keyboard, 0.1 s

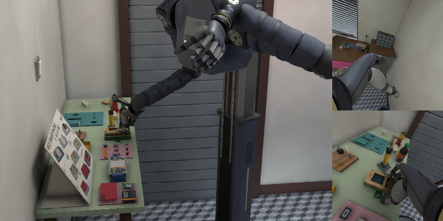R -214 837 1963, -36 93 -4, -14 -1 99, 27, tips 16 18 107, 16 76 108, 6 44 66, -10 41 60, -21 40 54. L 49 287 1167, -78 56 -27, -32 2 95, 96, tips 15 12 123, 21 -106 124, 4 -106 125, -13 -107 122, -28 -104 102. Base. Camera 872, 0 35 94, 100 0 0

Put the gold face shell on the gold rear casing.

R> f2 x15
